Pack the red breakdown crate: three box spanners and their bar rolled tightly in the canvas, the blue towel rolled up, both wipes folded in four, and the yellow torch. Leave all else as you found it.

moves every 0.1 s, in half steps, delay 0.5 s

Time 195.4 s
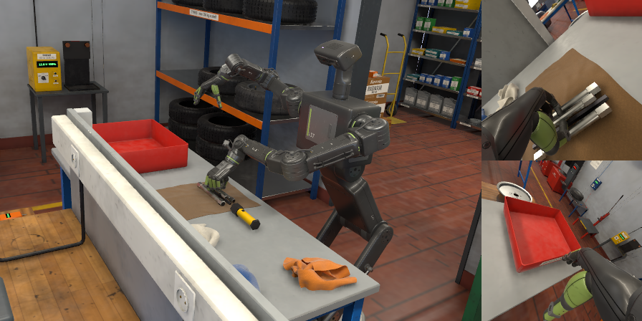C521 R478636770500600500404500530096t515488623i521606624m504606625r487607622l472604602e546612820 L494703680500600500584500554002t518467607i519445608m507455563r490457556l478458551e564650634

L502500499
L502504499t499498499i501506497
L503504500t500499499i501502499
Lt500501500i500499500
Lt500503500i499497500
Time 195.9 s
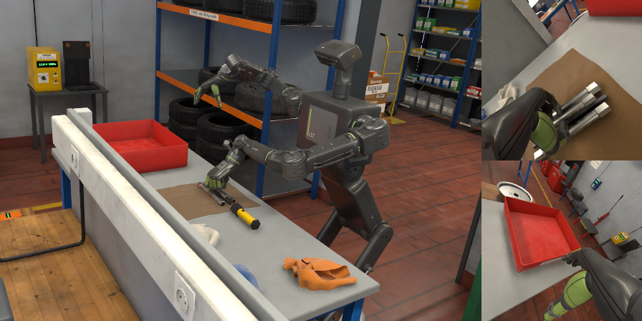C521 R478636770500600500404500530096t515488623i521606624m504606625r487607622l472604602e546612820 L494703680500600500584500554002t518467607i519445608m507455563r490457556l478458551e564650634

Lt500505500i499495500
hold
Lt500501499
Lt500499499i500497501
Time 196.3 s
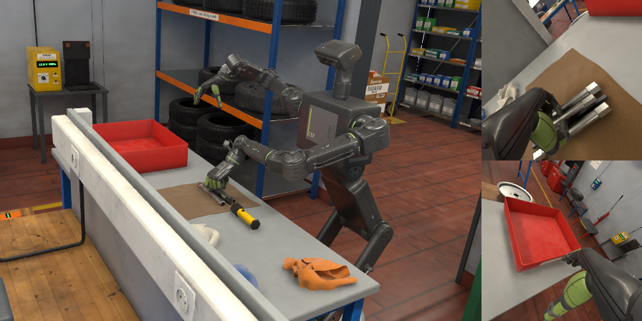C521 R478636770500600500404500530096t515488623i521606624m504606625r487607622l472604602e546612820 L494703680499600500584500554003t518468607i519445607m507455563r490457556l478458551e564650634

Li499497502
Lt500499500
Li499497502
hold
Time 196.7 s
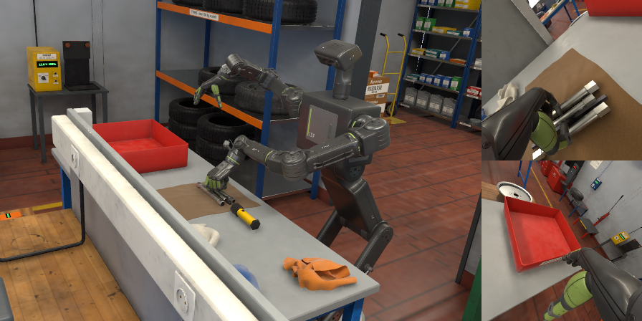C521 R478636770500600500405500530096t515488623i521606624m504606625r487607622l472604602e546612820 L494704681499600500584500554009t518472607i518441606m507455563r490457556l478458551e564650634

hold
R503502487500490500500 L503482497i500497502
R504508476500480500500 L502464496
R507510471500476500500 L505458493500504500500i500498500m500501503r500502502l500501502
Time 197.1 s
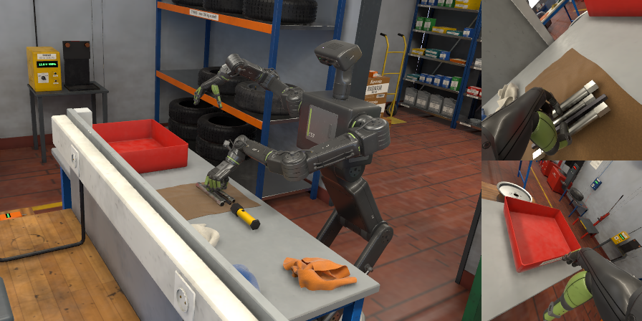C521 R478636770500600500404500530096t515488623i521606624m504606625r487607622l472604602e546612820 L494704681499600500584500554009t518471607i518440607m507455563r490457556l478458551e564650634

R512510470500474500500t500501500r500499500l500499501 L511460491500506500500t500499500m500501506r500501504
R513512466501472502500t500505502i500497501m500498500 L517464486500508500500m499500507r500502507l501502505
R517516463500470503500t500502501m500497500r500497500l500498501 L520470484500512500500m499500506l500501503e503480472
R517518461498468501500i500498501 L522476480500514500500t499499500m500500506r500500504l501502504
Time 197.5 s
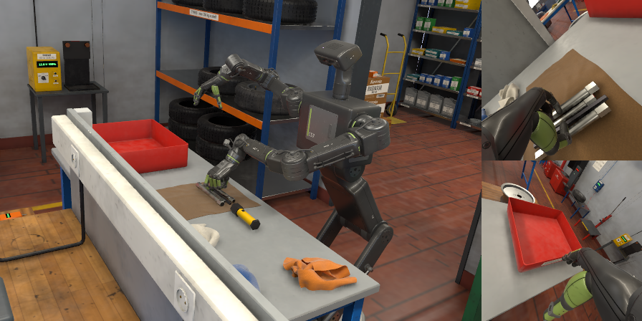C521 R478637768500600500403500525096t515488623i521606624m504606625r487607622l472604602e546613820 L494701680500600500584500554010t518471607i518437609m507455563r490457556l478458551e564650634

R518518459500466500500t500501500i500499500m500499500r500497500l500499501 L525478477500516500500r500500502l501502503
R518520459500466500500i500499500m500498500 L528480474500516500500r500500502l501501503
R520520458500464500500t500502500i500498500m500497500r500497500l500499501 L527480473500518500500r500500502
R518520459500466500500t500506501i500502499m500499500r500498500l500498501 L527482473500518500500r500500502
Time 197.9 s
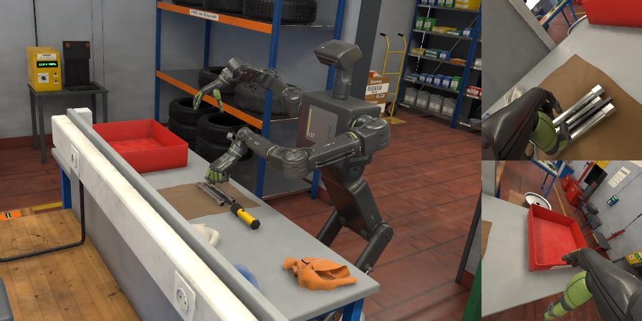C521 R479641761500600500400500504096t515490624i521604625m504605625r488606622l472603603e547612820 L496693678500600500587500550009t518470607i518436608m506456569r490459561l478460555e564647629

R518520459500466500500t500503500i500502499m500496500r500497500l500498501 L528482474502516499500r500501501l500500501
R518520459500466500500i500502499m500497500 L528482474502516499500
R520520458500466500500t500501500i500502499m500496500r500497500 L527480473500518500500
R519520456498466501500i500503498l500499501 L527480473500518500500
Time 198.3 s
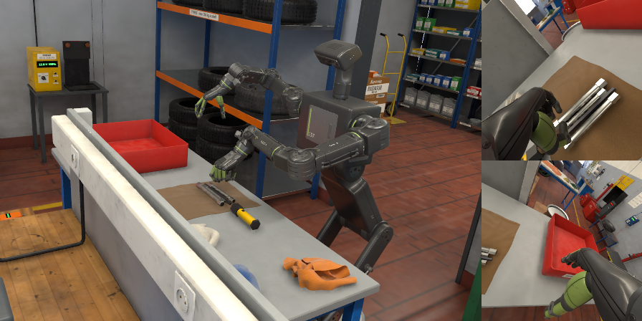C521 R483645753500600500402500479094t515492624i521599626m504603625r488602622l472601604e548612821 L502689673499600500592501539009t517469607i518436608m507456574r490459564l479462558e567644620

R517520458498466501500t500502500i500504498m500497500r500497500 L527480476500516500500
R520522458500464500500t500502500l500498501 L528482474500518500500e527480463
R521520460500466500500t500504500i500507498m500499500r500498500l500498501 L528482474500518500500e529484463
R522520457500466500500t500515501i500501500m500496500r500498500l500498501 L530484473500520500500e532490466
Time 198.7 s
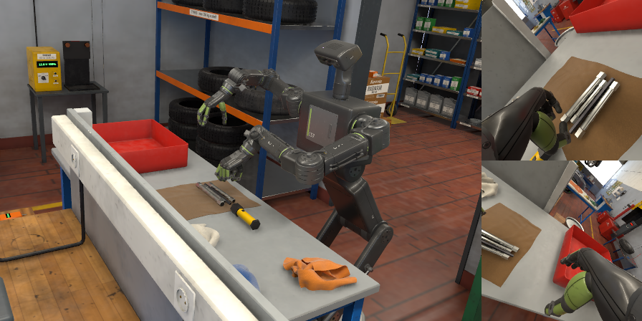C521 R486650744500600500411501454087t515496624i521595627m504599625r488599622l472599605e546613820 L507685667500600500596500526009t517469607i518436608m507456574r490460566l479461559e573642610

R523518455500466500500t500503500i501498498r500497500l500498501 L531488475502522499500
R526518453500464500500t500506500i500503499m500497500r500498500 L531490472500524500500
R529518453500466500500t500512499i500498500m500495500r500497500l500498501 L533492473500524500500
R533518452500466500500t500498500i500500499m500498500l500498501 L535494474500526500500
